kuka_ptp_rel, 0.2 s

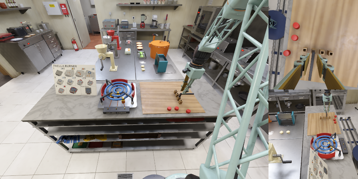R joints 21 35 109 3 36 -113, 706 -248 131, 0 3 -100, 100 1 0, 28. Torso joints 169. Camera 64 208 726, 74 -2 -67, -3 -100 0

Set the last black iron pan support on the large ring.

PTP_REL {A1 0.01, A2 0.05, A3 -0.05, A4 -0.02, A5 0.03, A6 0.01}
